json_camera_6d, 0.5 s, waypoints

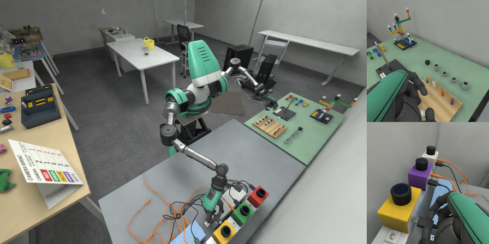R 148 435 685, 26 92 28, -82 37 -43, 6, tips 18 32 107, 19 60 109, 7 45 63, -10 43 56, -22 42 51. L 714 -90 1246, 9 97 25, -98 13 -17, 14, tips 17 -27 107, 17 -68 108, 6 -43 74, -10 -40 66, -21 -39 59. Base. Camera 1748, 2 -74 -68
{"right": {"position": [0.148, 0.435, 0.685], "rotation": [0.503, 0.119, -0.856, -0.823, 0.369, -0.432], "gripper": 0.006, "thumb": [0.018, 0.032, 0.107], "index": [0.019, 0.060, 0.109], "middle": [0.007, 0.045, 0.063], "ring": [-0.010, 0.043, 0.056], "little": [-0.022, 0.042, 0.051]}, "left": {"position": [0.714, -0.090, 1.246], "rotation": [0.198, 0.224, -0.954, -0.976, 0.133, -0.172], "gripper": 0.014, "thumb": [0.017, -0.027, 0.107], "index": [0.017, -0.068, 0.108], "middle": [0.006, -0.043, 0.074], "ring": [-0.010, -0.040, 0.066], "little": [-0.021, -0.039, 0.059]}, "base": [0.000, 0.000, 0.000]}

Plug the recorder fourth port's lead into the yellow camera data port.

{"right": {"position": [0.151, 0.436, 0.681], "rotation": [0.503, 0.119, -0.856, -0.823, 0.369, -0.432], "gripper": 0.000, "thumb": [0.018, 0.037, 0.104], "index": [0.020, 0.051, 0.104], "middle": [0.007, 0.045, 0.063], "ring": [-0.010, 0.042, 0.056], "little": [-0.022, 0.042, 0.051]}, "left": {"position": [0.714, -0.090, 1.246], "rotation": [0.199, 0.224, -0.954, -0.976, 0.133, -0.172], "gripper": 0.014, "thumb": [0.017, -0.027, 0.107], "index": [0.017, -0.067, 0.109], "middle": [0.006, -0.044, 0.073], "ring": [-0.010, -0.040, 0.066], "little": [-0.021, -0.039, 0.059]}, "base": [0.000, 0.000, -0.001]}
